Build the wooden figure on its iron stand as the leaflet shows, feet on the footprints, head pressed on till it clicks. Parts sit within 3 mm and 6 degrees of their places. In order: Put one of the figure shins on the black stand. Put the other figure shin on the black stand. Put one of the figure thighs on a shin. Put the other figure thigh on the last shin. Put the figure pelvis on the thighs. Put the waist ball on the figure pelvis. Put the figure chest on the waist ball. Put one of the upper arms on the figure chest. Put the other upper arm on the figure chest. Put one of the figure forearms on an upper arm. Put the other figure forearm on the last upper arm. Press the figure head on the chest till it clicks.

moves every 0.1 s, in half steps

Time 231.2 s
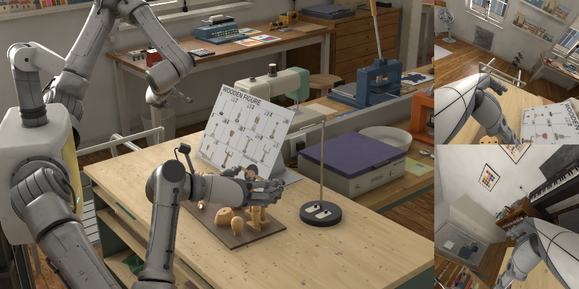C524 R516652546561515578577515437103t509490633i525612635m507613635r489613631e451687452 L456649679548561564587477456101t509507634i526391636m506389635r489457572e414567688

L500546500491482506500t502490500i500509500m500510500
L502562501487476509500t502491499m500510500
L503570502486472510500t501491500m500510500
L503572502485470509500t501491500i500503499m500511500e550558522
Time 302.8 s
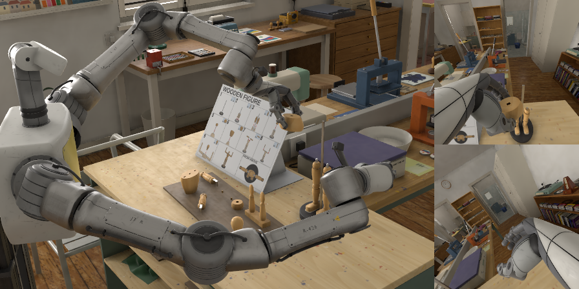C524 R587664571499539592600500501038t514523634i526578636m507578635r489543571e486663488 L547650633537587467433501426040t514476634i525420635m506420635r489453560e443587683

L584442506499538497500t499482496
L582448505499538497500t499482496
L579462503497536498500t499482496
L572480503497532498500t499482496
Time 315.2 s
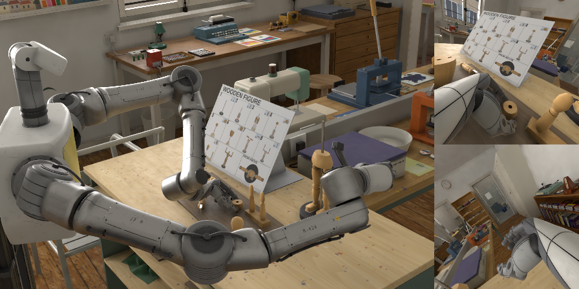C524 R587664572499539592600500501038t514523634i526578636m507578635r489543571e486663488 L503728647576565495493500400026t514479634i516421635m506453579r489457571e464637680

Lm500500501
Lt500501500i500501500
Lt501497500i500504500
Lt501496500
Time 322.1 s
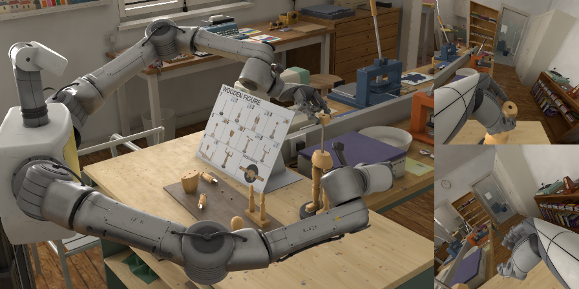C524 R587664572499539592600500501038t514523634i526578636m507578635r489543571e486663487 L568650634553565446430499429021t514475634i516424635m507452571r489454563e450600687

Lt498494498
Lt498494499
L497500501t498494499
L497510501t498493499
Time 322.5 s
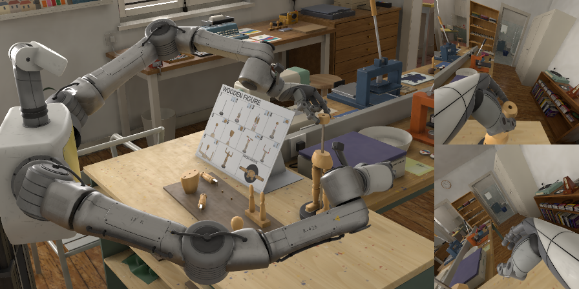C524 R587664572499539592600500501038t514523634i526578636m507578635r489543571e486663487 L568650634553565446430499429021t514475634i516424635m507452571r489454563e449600687

L497524501t498493499
L497540501t498493499
L497554501t498494499i501506499
L496566500t498494499
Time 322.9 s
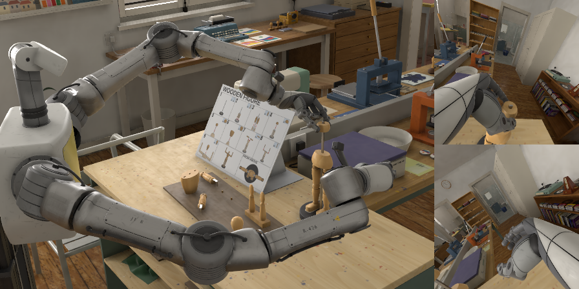C524 R587664572499539592600500501038t514523634i526578636m507578635r489543571e486663487 L568658634553565446430499429021t514475634i516424635m507452571r489454563e451603687

L496568500499500497500t498494499
L496556502t498493499
L497540501t498493498e515522491
L496526500t498493498
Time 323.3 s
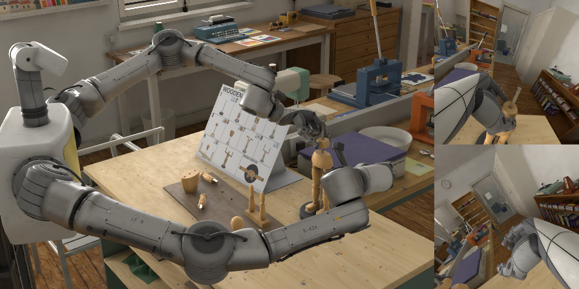C524 R587664572499539592600500501038t514523634i526578636m507578635r489543571e486663487 L568671634554565446430499429021t514475634i517424635m507452571r489454563e454609687

L496516500t498494499
L496512500t498494499
L497510501t498494499
L497506501t498493499
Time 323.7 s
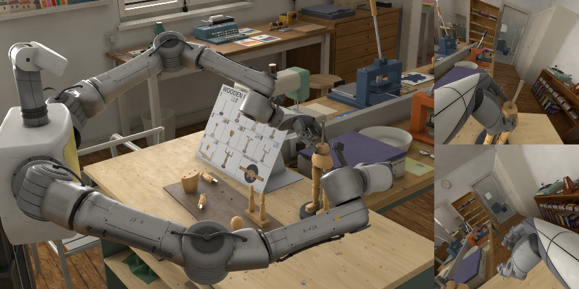C524 R587664572499539592600500501038t514523634i526578636m507578635r489543571e486663487 L568674634554565446430499429021t514475634i517424635m507452571r489454563e454610687

Lt498495499i500504499
L496500500t499498500i500501500
Lt500501500i500499500
L497500501
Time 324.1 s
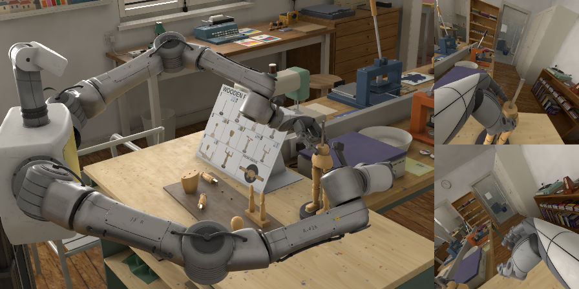C524 R587664572499539592600500501038t514523634i526578636m507578635r489543571e486663487 L568675634554565446430500429023t514476634i516423636m507452571r489454563e454611687

Lt500501500i500499500
Lt500501500
Lt499503500i500497500
Lt499505500i500494500m500500503r500501502
Lm500501506r500502505
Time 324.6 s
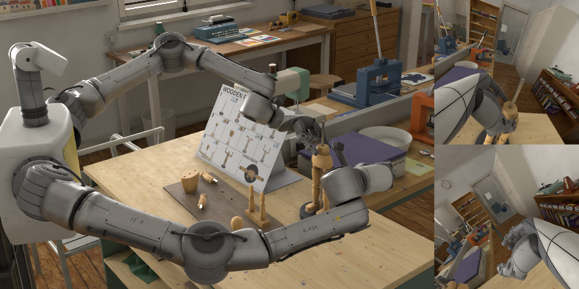C524 R587664572499539592600500501038t514523634i526578636m507578635r489543571e486663487 L568675634554565446430499429027t514479634i516420636m507452572r489455563e454611687

Lm500500506r500501506
Lm500500505r500501505
L494494501m500500503r500500503
L485478512m500500502r500500502
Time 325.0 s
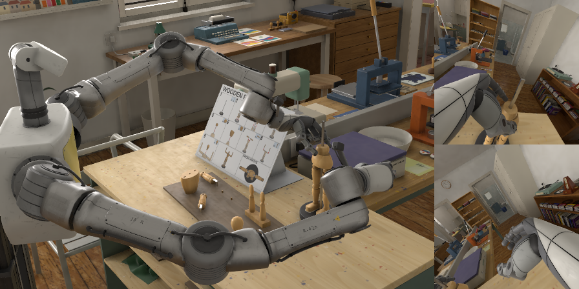C524 R587664572499539592600500501038t514523634i526578636m507578635r489543571e486663487 L568674634554565446430499429031t513482634i516417636m507453579r489456570e454610687

L474462522
L467450529m500500501
L467450529
L478466519
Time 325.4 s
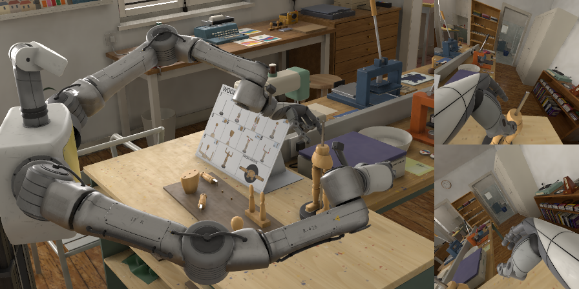C524 R587664572499539592600500501038t514523634i526578636m507578635r489543571e486663487 L562665640554565446430500429031t513482634i516417636m507453580r489456571e448605692

hold
hold
hold
hold
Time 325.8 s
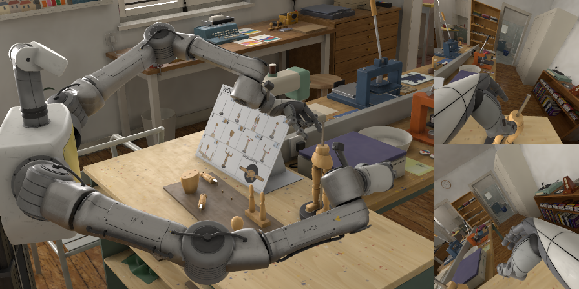C524 R587664572499539592600500501038t514523634i526578636m507578635r489543571e486664488 L562664640554565446430499429031t513482634i516417636m507453580r489456571e447604693

Lt500503501i501496501m500500505
Lt498511502i503487502m499495524
Lt497521500i505481501m498471546
Lt496523498i506477498m500444547
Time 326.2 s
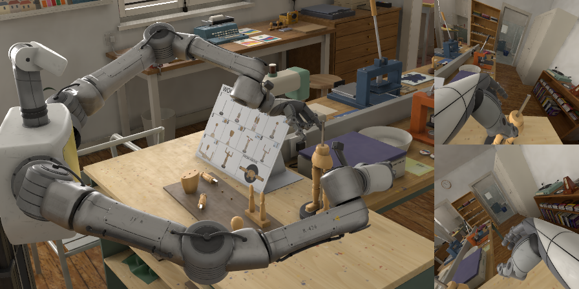C524 R587664572499539592600500501038t514523634i526578636m507578635r489543571e486663487 L562664640554565446430500429052t511493636i519403637m505447608r489456571e447604693

Lt498517497i506484498m501447528
Lm502463507
Lm501484500
hold
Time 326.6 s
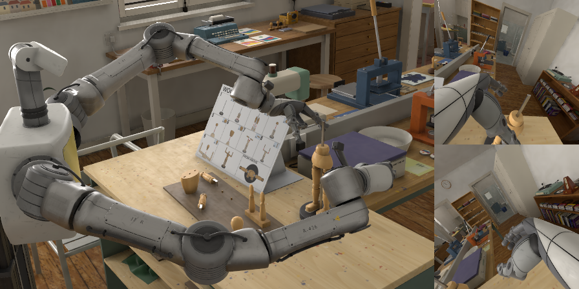C524 R587664572499539592600500501038t514523634i526578636m507578635r489543571e486663487 L562664640554565446430499429104t509510633i525389635m506390635r489456571e447604693

L493500500500498500500t501496501i501500500m500503500
L478506505499490502500t501493501i500504500m500508500
L456514510500482500500t502490501i500507500m500511500
L434522515502472501500t502490500i500508499m500511500e491492506
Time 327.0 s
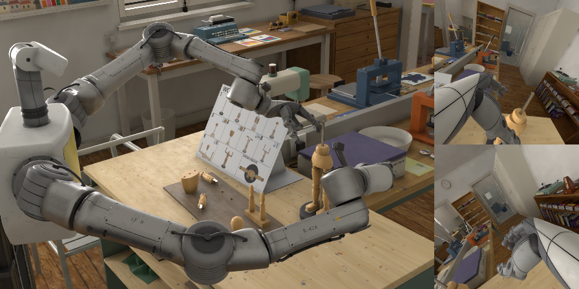C524 R587664572499539592600500501038t514523634i526578636m507578635r489543571e486663487 L558666641557565450435499424092t510503634i525394637m507396635r489456571e445604695

L420528518502466501500t502491500m500511500e492492505
L414532519500462500500t502491500i500505499m500510500e497498501
L414534519500460500500t501496500i500507500m500505500
L414534519502460501500t501497500m500503500
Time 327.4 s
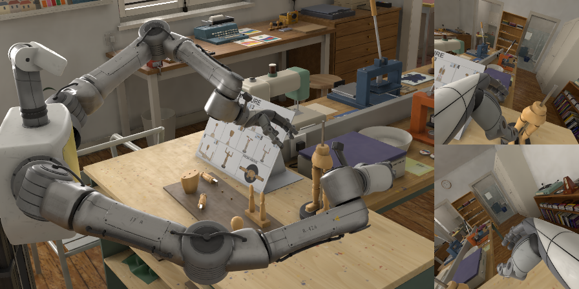C524 R587664572499539592600500501038t514523634i526578636m507578635r489543571e486664487 L541672646569564466457499410070t512492634i525403635m507408635r489456571e443602696

L414534519501460503500t501497500i500505500
L413536518501460503500t500501500i500501500
L414536519502460501500t500496500i500503500m500503500r500500499
L415534517502460501500t500499500i500502500m500501500r500501500e529514476
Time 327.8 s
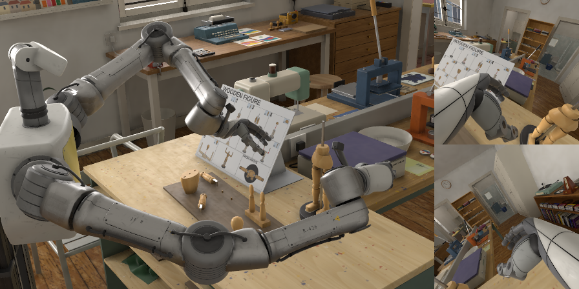C524 R587664572499539592600500501038t514523634i526578636m507578635r489543571e486664488 L524679651575565487483499401066t512491634i525407635m507410635r489456571e445604695

L415534517501458503500m500501500e532516473
L414534519501458503500t500499500i500501500m500499500r500500501
L414536519501460503500
L417536518502460501500e533512464
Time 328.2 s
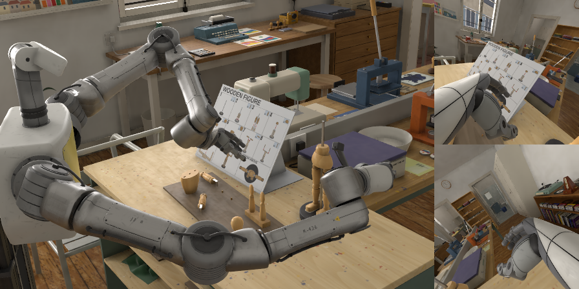C524 R587664571499539592600500501038t514523634i526578636m507578635r489543571e486663488 L506686656575565508512499401063t512488634i525409635m507410635r489457571e450608691

L417536518502460501500e536490443
L417532518502460501500e534480436
L417534518501458503500e531482437
L416534520501458503500e529490440
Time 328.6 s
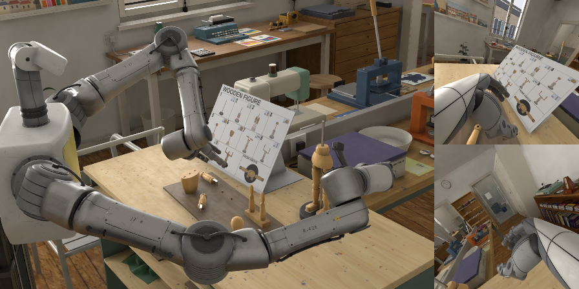C524 R587664571499539592600500501038t514523634i526578636m507578635r489543571e486663488 L489693660570565529539499408062t512488634i525409635m507410635r489457572e457605679

L418532521501458503500e523512465
L418534521501458503500e519534493
L417536523501458503500e515544507
L419534522501460503500e514530497
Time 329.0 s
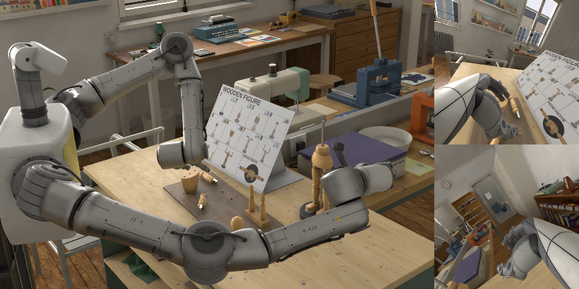C524 R587664571499539592600500501038t514523634i526578636m507578635r489543571e486663488 L472700665559565548564499423062t512488634i525409635m507410635r489457572e461610675

L423532520499462502500e509524496
L438524515499470502500
L455518512499478502500
L476510508499486502500
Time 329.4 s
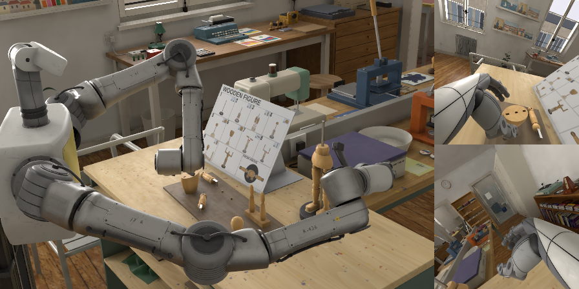C524 R587664571499539592600500501038t514523634i526578636m507578635r489543571e486664488 L459705669547565559579499438062t512488634i525409635m507410635r489457572e462614676

L488504504
hold
hold
L509518513t500499500i500502500m500502500
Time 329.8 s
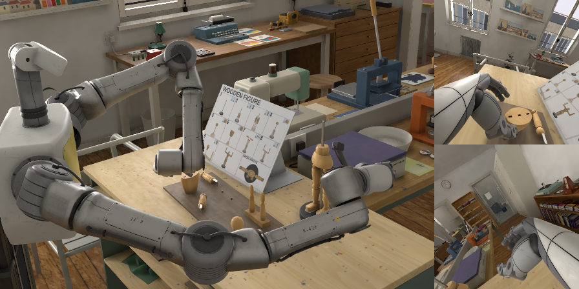C524 R587664571499539592600500501038t514523634i526578636m507578635r489543571e486664488 L458706669545566561580500441062t512488634i525409635m507410635r489457572e462615676

L517538525t500498500i500501500m500501500
L518542531t500492499i500504500m500504499r500500498
L516536524t500498500i500502500m500501500r500500499
L513530520t500494500i500504500m500504500
